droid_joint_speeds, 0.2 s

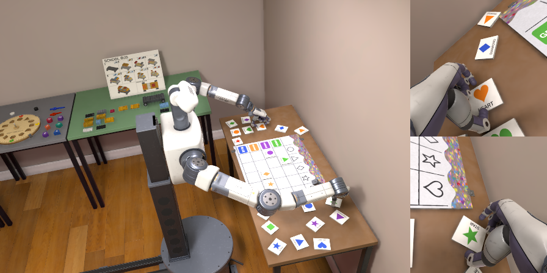R joints 69 34 -62 45 95 -64 -53, 714 -285 24, -1 -1 -100, 60 80 -1, 46, tips 15 5 122, 15 89 123, 6 43 74, -10 40 66, -22 39 60. L joints 63 77 -81 106 54 -45 44, 539 403 12, -1 0 -100, -100 -2 1, 32, tips 15 -14 111, 15 -79 111, 6 -43 71, -10 -40 63, -21 -39 57. Torso joints 595. Base. Camera 47 -1416 1474, 6 78 -63, 98 -16 -11

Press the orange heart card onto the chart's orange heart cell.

[0.00, -0.01, 0.00, -0.02, 0.00, 0.00, -0.01, 0.52, 0.000, 0.000, 0.000, 0.000, 0.000, 0.000, 0.000, 0.000, 0.000, 0.000, 0.000, 0.000, 0.000, 0.000, 0.000, 0.00, 0.00, 0.01, -0.01, 0.01, 0.00, -0.01, 0.66, 0.000, 0.000, 0.000, 0.000, 0.000, 0.000, 0.000, 0.000, 0.000, 0.000, 0.000, 0.000, 0.000, 0.000, 0.000, 0.000, 0.000, 0.000, 0.00]
